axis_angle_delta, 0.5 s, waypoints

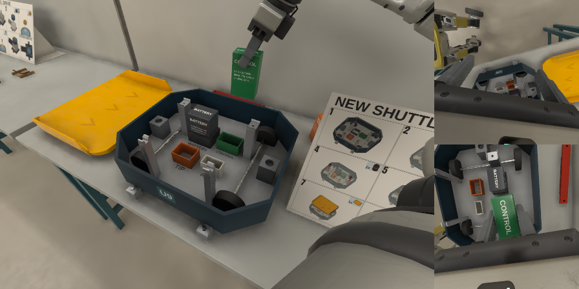R 473 -352 298, 33 23 -91, 58 -82 0, 34. L 382 149 405, 0 0 -100, 100 0 0, 110. Base. Head -32 45. Camera 110 -43 485, 60 -37 -71, -53 -85 0

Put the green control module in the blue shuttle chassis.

right position: 0.0 0.2 0.1; gripper: 1.8
left position: -0.2 0.1 0.1; rotation: -0.55 -0.84 0.01 0.1
base: 0.0 0.0 -4.7
head: 0.2 0.0
